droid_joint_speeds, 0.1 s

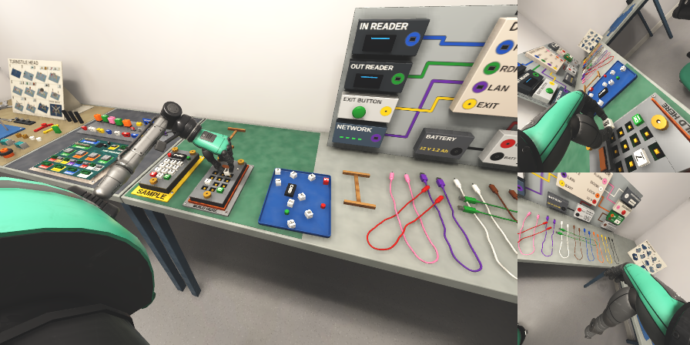R joints 118 106 -67 134 -89 103 -137, 289 -397 363, -1 1 -100, 94 -34 -1, 96, tips 15 -12 123, 21 106 124, 4 106 125, -13 107 122, -28 104 102. L joints 25 52 2 72 96 -91 -86, 476 428 84, 19 -15 -97, -26 94 -20, 5, tips 15 -33 124, 15 -61 125, 7 -45 63, -10 -43 55, -22 -42 51. Torso joints 321. Base. Camera 96 47 505, 64 43 -64, 54 -84 -3

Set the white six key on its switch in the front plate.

[0.00, -0.01, 0.00, 0.00, 0.00, 0.00, 0.01, 0.00, 0.000, 0.000, 0.000, 0.000, 0.000, 0.000, 0.000, 0.000, 0.000, 0.000, 0.000, 0.000, 0.000, 0.000, 0.000, 0.04, -0.02, -0.08, -0.11, -0.07, -0.01, -0.08, 1.00, 0.000, 0.000, 0.000, 0.000, 0.000, 0.000, 0.000, 0.000, 0.000, 0.000, 0.000, 0.000, 0.000, 0.000, 0.000, 0.000, 0.000, 0.000, 0.00]
